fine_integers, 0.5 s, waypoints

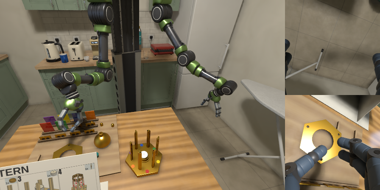R 497 -534 998, 61 -41 -68, 5 -84 54, 16, tips 0 -17 146, 12 16 147, -12 16 147. L 567 399 839, 0 0 -100, -100 0 0, 126, tips 0 75 145, 12 -74 147, -12 -74 147. Base. Camera 1056 -428 1484, -75 38 -54, 45 89 1
49654,-53429,99836,24644,3023,8195,1641,0,-1739,14578,1152,1604,14678,-1151,1620,14702,56743,39895,83918,22197,-22224,-22,12610,0,7519,14543,1152,-7410,14652,-1151,-7410,14652,0,0,0

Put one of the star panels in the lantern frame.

43858,-60888,97260,26903,-12517,7447,1656,0,-1703,14520,1151,1589,14623,-1152,1608,14707,56766,39913,83905,22206,-22233,-26,12610,0,7519,14542,1152,-7410,14652,-1152,-7410,14652,2,11,1
